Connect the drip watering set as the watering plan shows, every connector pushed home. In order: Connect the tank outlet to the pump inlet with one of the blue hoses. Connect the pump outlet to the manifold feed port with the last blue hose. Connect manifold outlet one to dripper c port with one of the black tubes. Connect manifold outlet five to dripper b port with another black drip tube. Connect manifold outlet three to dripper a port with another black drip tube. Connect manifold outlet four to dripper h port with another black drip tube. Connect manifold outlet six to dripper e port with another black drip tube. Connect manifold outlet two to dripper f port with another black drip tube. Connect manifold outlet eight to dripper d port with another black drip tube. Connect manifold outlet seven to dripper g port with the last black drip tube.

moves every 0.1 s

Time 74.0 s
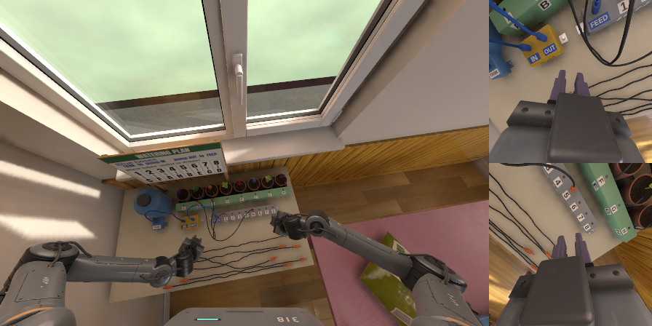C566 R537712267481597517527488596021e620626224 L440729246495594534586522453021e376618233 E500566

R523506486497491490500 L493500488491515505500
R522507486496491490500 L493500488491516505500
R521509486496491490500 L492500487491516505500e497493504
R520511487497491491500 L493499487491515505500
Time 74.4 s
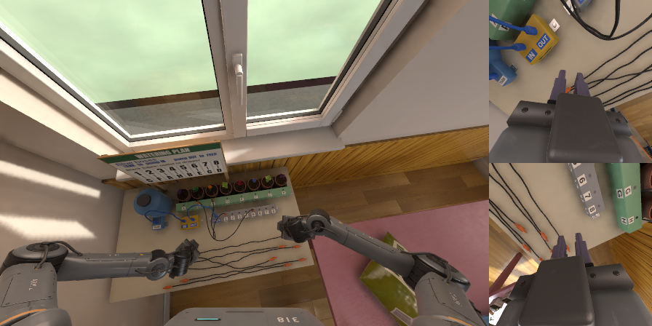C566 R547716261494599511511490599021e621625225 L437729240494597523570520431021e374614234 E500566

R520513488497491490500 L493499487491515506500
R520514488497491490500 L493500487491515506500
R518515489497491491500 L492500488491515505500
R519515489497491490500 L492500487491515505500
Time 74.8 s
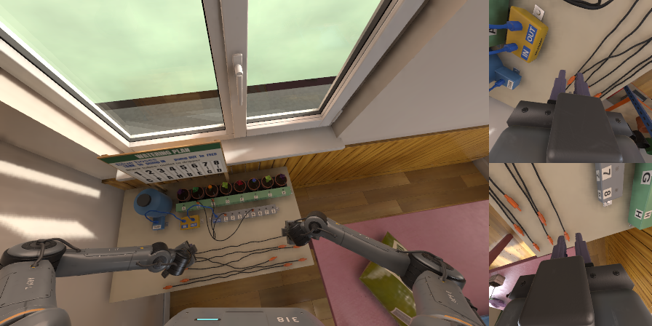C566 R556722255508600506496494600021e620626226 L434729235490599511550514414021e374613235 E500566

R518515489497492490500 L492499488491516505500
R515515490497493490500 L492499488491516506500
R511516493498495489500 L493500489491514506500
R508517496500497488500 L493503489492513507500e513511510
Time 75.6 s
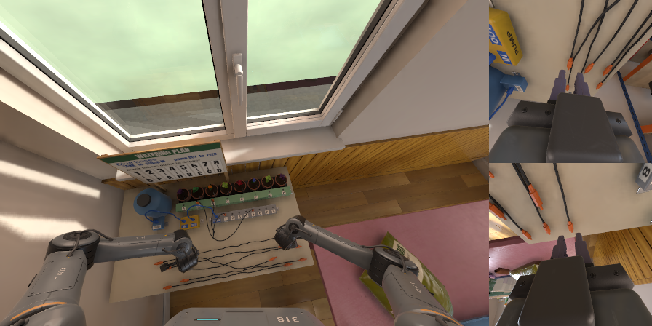C566 R564737251542590507483500599021e603638228 L427734227465593494516500401021e388626240 E500566

R502516500502500489500 L500523499497500516500e551531506
R501514501501500491500 L500520500498499514500e544525501
R499510500501500495500 L500515499499499509500
R500506500 L500510499500500504500
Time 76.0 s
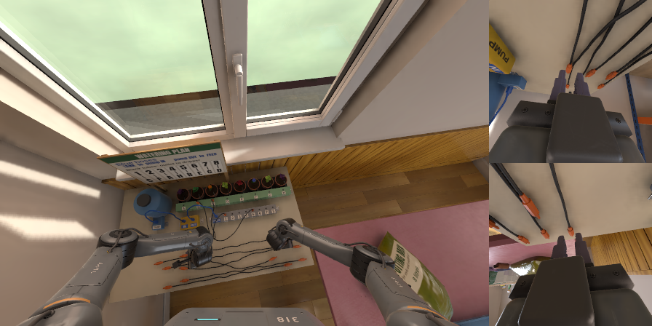C566 R564743251554584509484500599021e594641230 L427743226448585491516500401021e407637241 E500566

R500503500
hold
hold
hold
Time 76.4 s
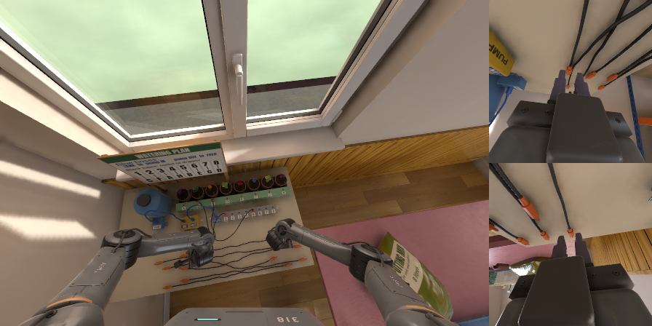C566 R564744251554584509484500599021e594641231 L427744227447584491516500401021e408637241 E500566

R505502501500500497500 L496503499499500504500
R510505501501500493500 L490505498499500507500
R514508501502499490500 L486507497498501510500
R515509502502499488500 L482509496498501513500
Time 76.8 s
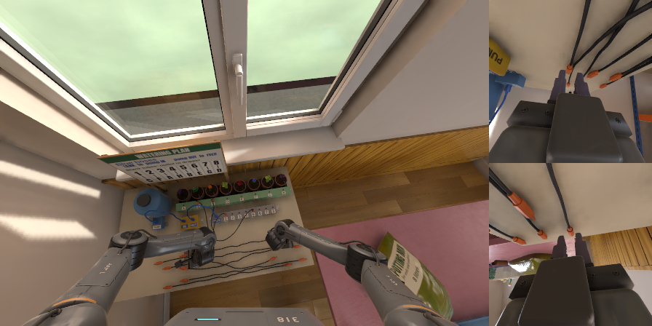C566 R567745251560580510483500599021e590643231 L424745226441580490516500401021e413640240 E500566

R512509502502500489500 L487510497498500511500
R508509501502500492500 L493509498499500508500
R503508501501500495500 L496507500500500505500
R502506501500500497500 L499506500500500503500
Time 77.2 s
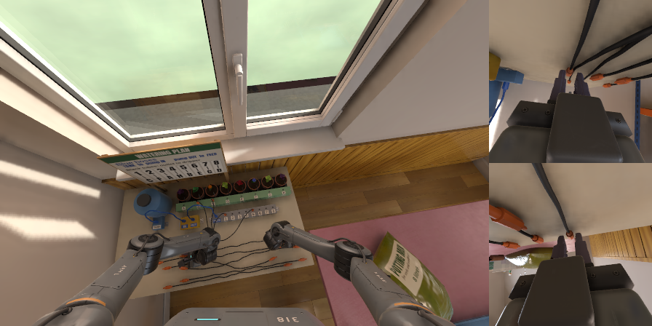C566 R572750252571569512483500599021e582644233 L419750225429569489515500401021e423644238 E500566

hold
hold
hold
R499500500500500500480 L500500501500500500480
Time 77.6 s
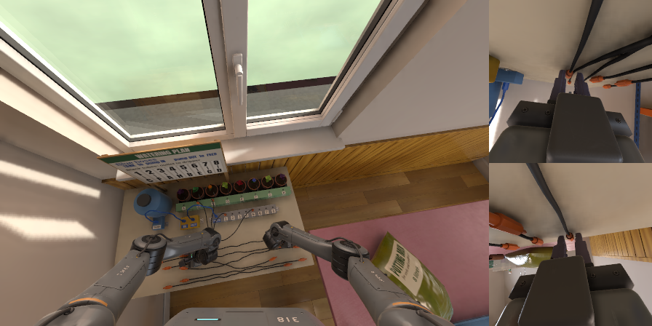C566 R572750252572569512483500599021e581645233 L419751225428568489515500401021e425644237 E500566

hold
R500500500
hold
hold
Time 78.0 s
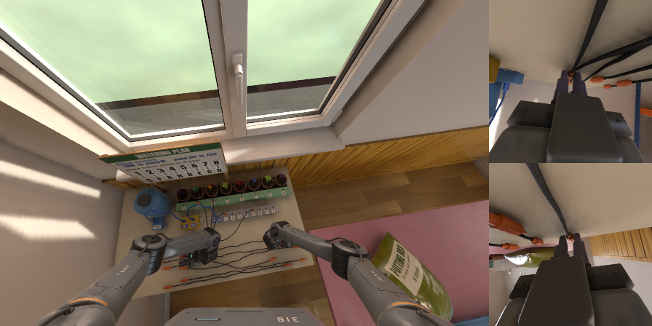C566 R572750252572568512483500599015e581645233 L419751225428568489515500401013e425644238 E500566

hold
hold
hold
R500497499501501502500 L501497499501499498500
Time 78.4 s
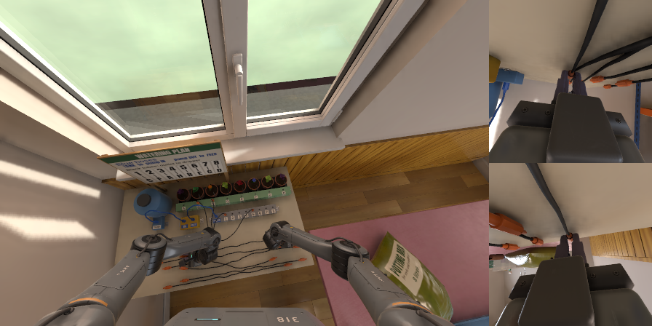C566 R572750252572568512483500599011e581645233 L419751225428568489515500401012e425644238 E500566

R499493499502502505500 L501492500503498495500
R497487500503504508500 L500487502506496492500
R494482501503506511500 L498484503508494489500
R489478502504507513500 L494483505509492488500
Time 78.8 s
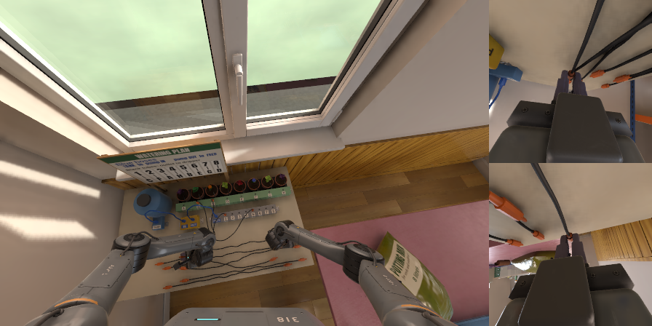C566 R571745252564576511489495599011e591643230 L419745226437577491522506403012e410640239 E500566

R484475505505507514500 L490484507509492487500
R480472507505507514500 L488486509510492486500
R477471508504507514500e511499482 L487487511510492486500
R475472508504507514500e506501481 L486487511510492486500
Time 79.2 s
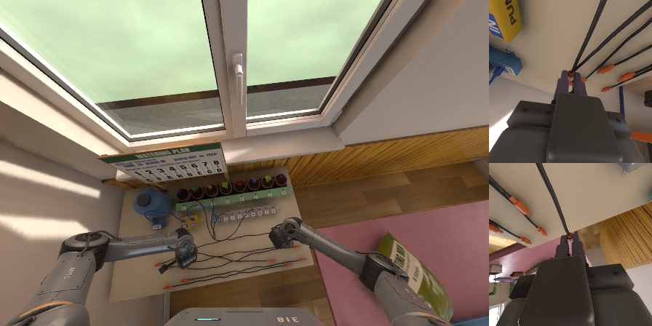C566 R562733255547588511502487599011e600641222 L414739229455589497536515408012e387626239 E500566

R475471509505507513500e503503478 L486487511510493486500
R476471507505507513500e500504476 L487487510510493486500
R475472508505507514500e499504474 L487487511510492486500
R473474510504507514500e497505476 L487487512510492485500
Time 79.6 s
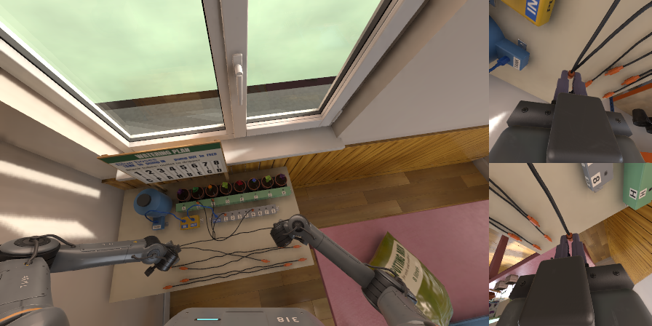C566 R551720259529595514516481597011e601642211 L408733234474596506550519416012e370608236 E500566

R470477510504507514500e494503484 L487488512510493485500e474469474
R466480511505507514500e495502496 L486491513511493486500e480476472
R465483513505507514500e499501505 L486494512511492487500
R464485514505507515500e504498514 L486494512511492487500
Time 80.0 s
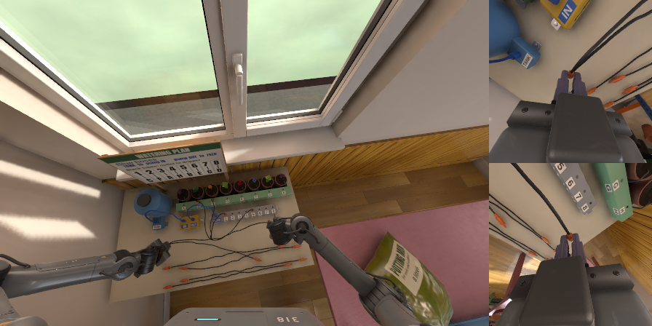C566 R537711264509598518531479593011e598643208 L403728239493598520565519426012e361596225 E500566

R463488513505507515500 L486494512511493486500
R462493513505507514500 L486495511511493486500e493490481
R462498513504506514500 L486495511510493487500
R462500513504506515500 L488495513510493487500
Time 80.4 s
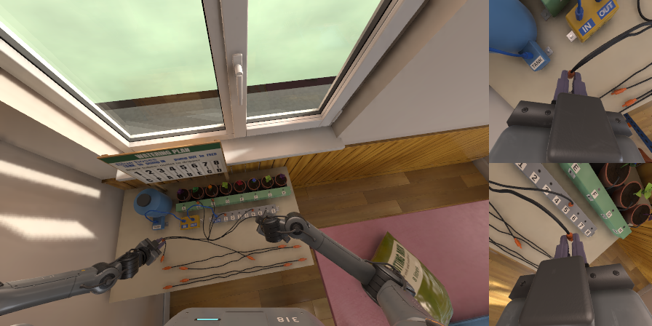C566 R520707270491596525545481587011e601641218 L397726245510593535576516437012e358591218 E500566

R461501513505507515500 L491495517510492487500
R462501513505507515500 L498496522508493488500
R463502513505507515500 L507497531507494490500
R468509513505507514500 L516499541506495492500
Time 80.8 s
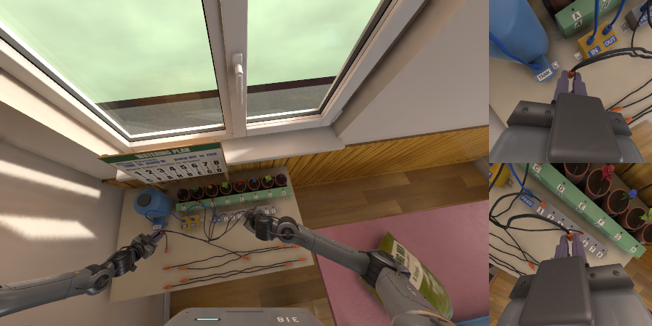C566 R503708276473590534558487581011e600640226 L396724255522585549584509447012e359593218 E500566

R474518510505507514500 L522501546506496493500
R484529507505507514500 L524501548506496493500
R492538504505506514500 L524501548505496493500
R497541502504506512500 L521501544504497494500e511515519
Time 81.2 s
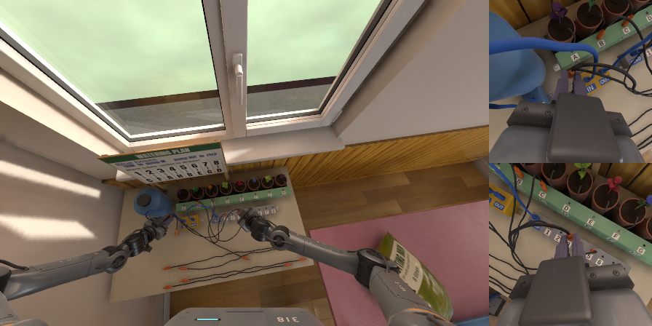C566 R494719279458580544568495573011e596642226 L406724276528577557588503453012e363600224 E500566

R498539501504505510500 L518503539504497495500
R499534500503503507500 L513508528503498496500
R500527500501502503500e487505499 L508513514501499498500
R501519499500501501500 L503512506
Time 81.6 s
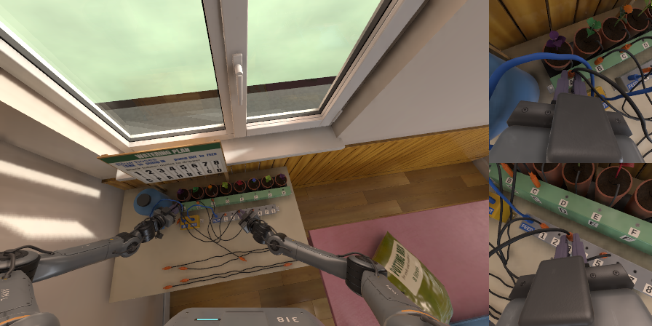C566 R494734280453573549572500569011e590645223 L412728288530573561590500456012e368607230 E500566

R500511500 L501509502
R501506499 L501505500
hold
hold
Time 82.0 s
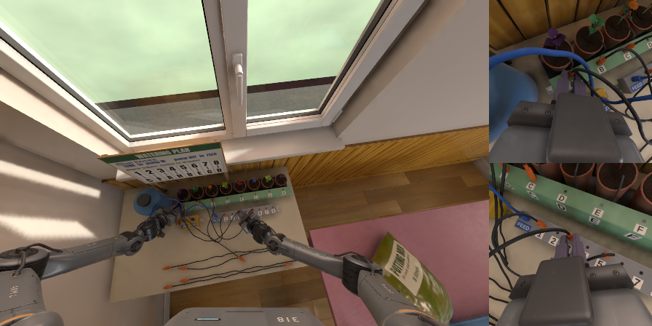C566 R494737280452573549572500569011e588646223 L412730289530573561590500456012e369609230 E500566

R500500500
hold
hold
hold
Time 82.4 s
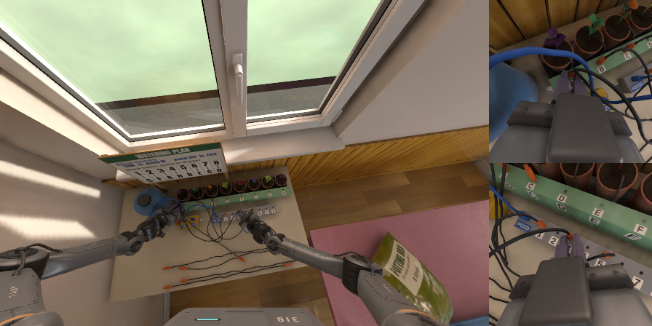C566 R494737280453573549572500569011e588646223 L412730289530573561590500456012e369609230 E500566

hold
hold
L500501500
R500503500 L500503500
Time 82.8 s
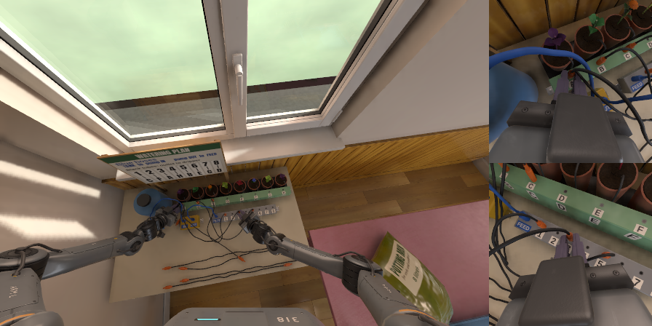C566 R494737280453573549572500569011e588646223 L412730289530573561590500456012e369609230 E500566

R500506500 L500506500
R500506500 L500506499
R500505500 L500506499
R501506499499500499500 L501506499
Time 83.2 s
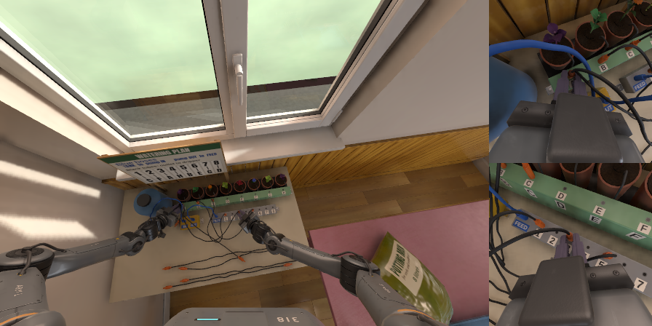C566 R494739280453573549572500569011e586646223 L412732289530573561590500456013e371611231 E500566

R502506499 L500506499499500500500
L500507498
hold
hold
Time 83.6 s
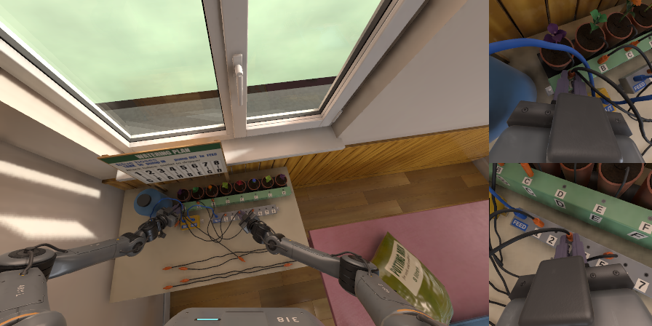C566 R494740280453573549572500569011e586646223 L412733289531572562590499456012e371611230 E500566

hold
L500505498
L500503498
L500499499499500501500
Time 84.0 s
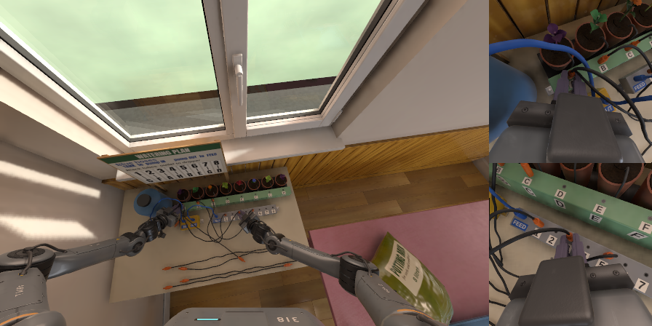C566 R494740280453573549572500569011e586646223 L412732289531572562590499456012e371611230 E500566

L500495499500500500500
L500493501
L500495501501500499500
hold
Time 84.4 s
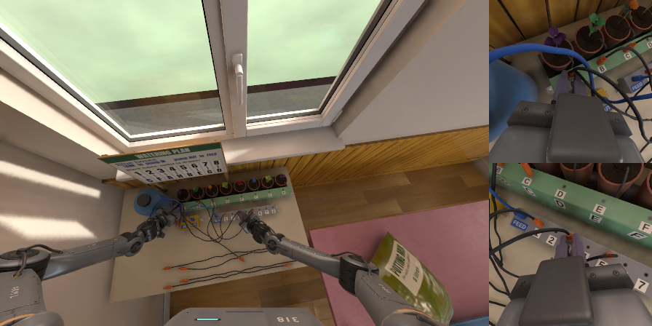C566 R494740280453573549572500569011e586646223 L412730289531572562590499456013e369610230 E500566

R501503498
hold
hold
L500502500499500501500
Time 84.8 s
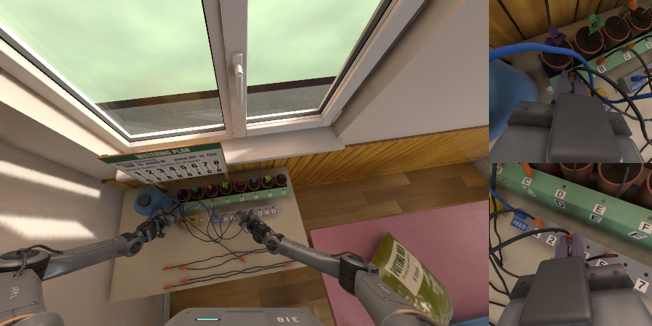C566 R494740280453573549572500569011e586646223 L412730289531572562590499456012e369610230 E500566

L501505501498500502500
L501506501498500501500
L500506500
L500506498499500501500
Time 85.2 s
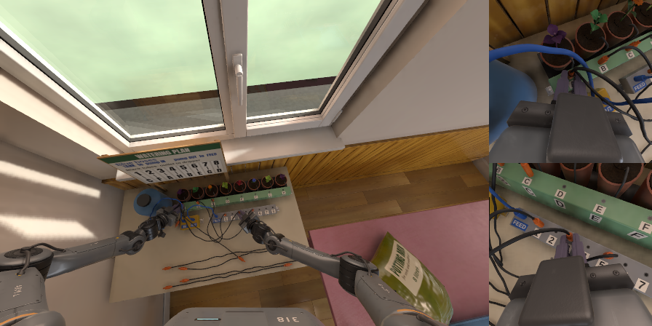C566 R494740280453573549572500569011e586646223 L412733289530574561590500456013e370611231 E500566

L501506497
hold
L500503498499500500500
L500503498
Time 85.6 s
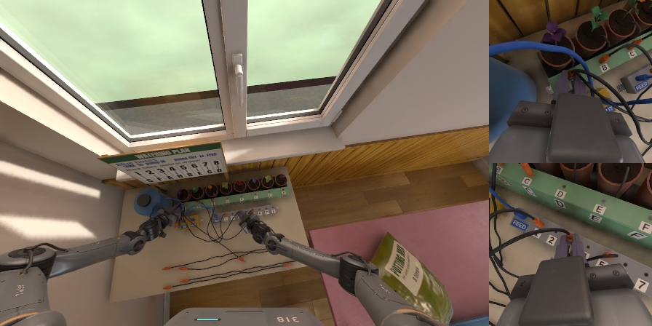C566 R494740280453573549572500569011e586646223 L412733289530574561590500456013e371611231 E500566

hold
hold
R503508497498499498500 L500508496498500501500
R504513496498499497500 L500513494497500501500e506505507
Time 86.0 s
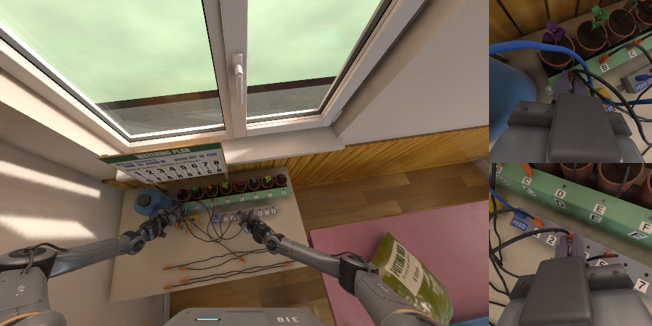C566 R494741280453573549572500570011e586646223 L412734289529574560590500456013e371612231 E500566

R505516494497500497500 L501516491496501502500e506505506
R507520492496500496500 L501519489494501503500
R508521491496499495500 L501520487493501502500
R509522490495499494500 L501521485493501502500
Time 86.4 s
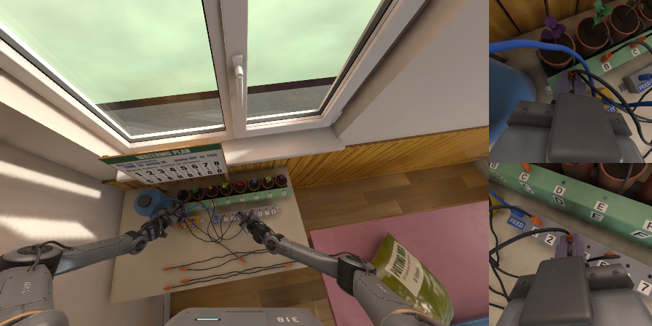C566 R494743279453573549572500570011e585647222 L413736289530575560590500456013e373613232 E500566

L501522485
R509521490 L501520486
R506514493497500496500 L500514489495500502500
R503507496499500498500 L500508494498499501500
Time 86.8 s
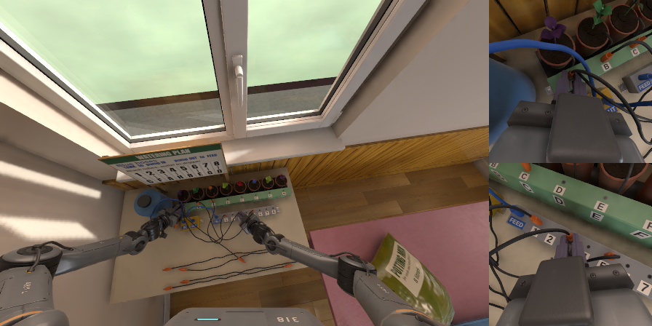C566 R494743279453573549572500570011e585647222 L413736289530574560590500455012e372613231 E500566

R501503498499501499500 L500504497499499500500
R500500500500501500500 L499501499500500500500
R500499500 L499500500
hold
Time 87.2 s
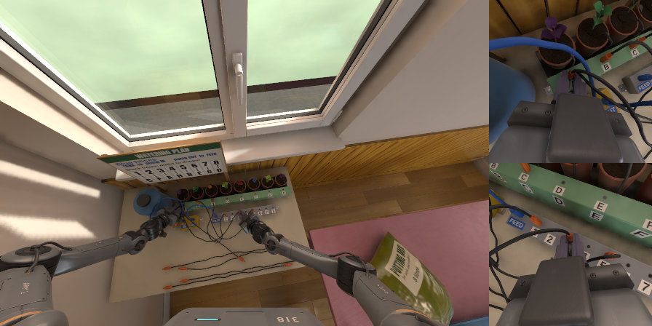C566 R494742280453573550572500569011e584647222 L413735289530574560590499456012e372613231 E500566

hold
R499499500500500501510 L499500500501499501510
L499500499501499501508
L499500500500500500500
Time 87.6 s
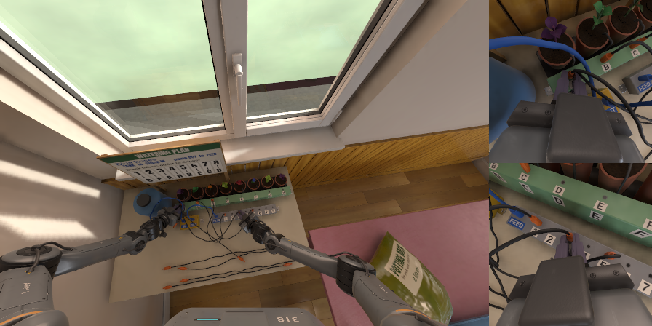C566 R494743280453573549572500569011e584647222 L412736289530574561590500456012e372613231 E500566

hold
hold
hold
L501501499
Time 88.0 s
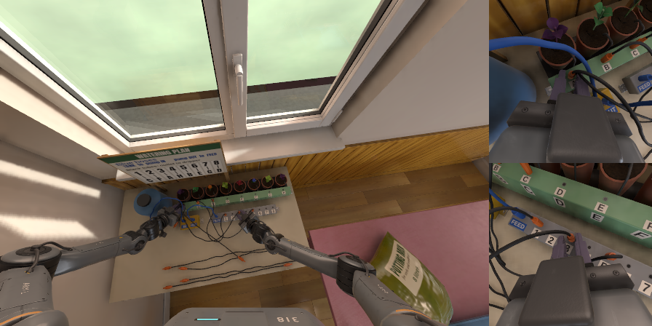C566 R493742280452573549572501569021e584647222 L412735289530574561590500456020e372613231 E500566

R502499499 L499500495
R503496498 L496498490
R505491495 L490496480
R506486493 L485494470
